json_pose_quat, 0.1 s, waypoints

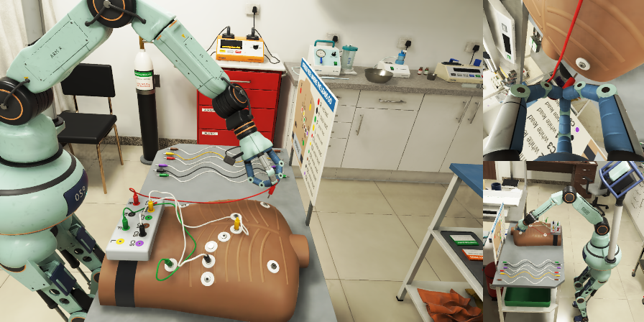R 667 -124 151, 51 -43 -74, -2 86 -52, 1, tips 0 -9 133, 7 3 130, -6 6 134. Base. Camera 538 -828 631, 5 86 -50, 100 -2 6
{"arm": {"position": [0.667, -0.124, 0.151], "rotation": [0.252, -0.081, 0.930, -0.256], "gripper": 0.001, "thumb": [0.000, -0.009, 0.133], "index": [0.007, 0.003, 0.130], "middle": [-0.006, 0.006, 0.134]}, "base": [0.000, 0.000, 0.000]}

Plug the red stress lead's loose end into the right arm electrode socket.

{"arm": {"gripper": 0.000, "thumb": [0.000, -0.002, 0.129], "index": [0.003, 0.001, 0.127], "middle": [0.002, -0.002, 0.126]}, "base": [0.000, 0.001, -0.001]}
